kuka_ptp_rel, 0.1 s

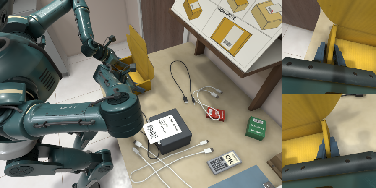R joints 102 31 -115 127 43 -75 106, 456 -86 27, 67 4 -74, 5 -100 0, 9. L joints 103 33 -118 131 41 -80 113, 445 113 25, 69 4 -73, 6 -100 -1, 24. Torso joints 266. Base. Camera 295 -613 624, 19 63 -75, 93 -37 -8

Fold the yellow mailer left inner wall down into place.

R: PTP_REL {A1 -0.32, A2 -0.43, A3 -0.30, A4 -0.20, A5 -0.35, A6 -0.32, A7 0.17}
R: GRIP(24.3)
L: PTP_REL {A1 0.04, A2 -1.33, A3 -0.76, A4 -0.42, A5 0.29, A6 -1.16, A7 -0.06}
SET_torso({t1 3.2})
